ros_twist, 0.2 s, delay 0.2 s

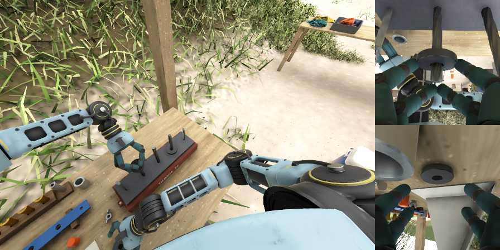R 192 196 55, -12 69 -71, -98 -18 -1, 69, tips 18 -43 131, 19 42 131, -19 43 131, -19 -43 131. L 388 69 191, -61 -28 -74, 42 -91 -1, 45, tips 18 29 131, 19 -32 131, -19 -7 126, -19 7 126. Base. Camera 125 -27 674, 59 -23 -77, -36 -93 0

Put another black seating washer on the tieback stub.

right_twist: {linear: {x: 0.000, y: 0.000, z: 0.000}, angular: {x: 0.00, y: 0.00, z: 0.00}}
right_gripper: {position: 0.069}
right_thumb: {thumb_x: 0.000, thumb_y: 0.000, thumb_z: 0.000}
right_index: {index_x: 0.000, index_y: 0.000, index_z: 0.000}
right_middle: {middle_x: 0.000, middle_y: 0.000, middle_z: 0.000}
right_ring: {ring_x: 0.000, ring_y: 0.000, ring_z: 0.000}
left_twist: {linear: {x: 0.001, y: 0.000, z: -0.137}, angular: {x: 0.00, y: 0.00, z: 0.00}}
left_gripper: {position: 0.030}
left_thumb: {thumb_x: 0.000, thumb_y: 0.000, thumb_z: 0.000}
left_index: {index_x: 0.000, index_y: 0.000, index_z: 0.000}
left_middle: {middle_x: 0.000, middle_y: 0.000, middle_z: 0.000}
left_ring: {ring_x: 0.000, ring_y: 0.000, ring_z: 0.000}
cmd_vel: {linear: {x: 0.000, y: 0.000}, angular: {z: 0.00}}
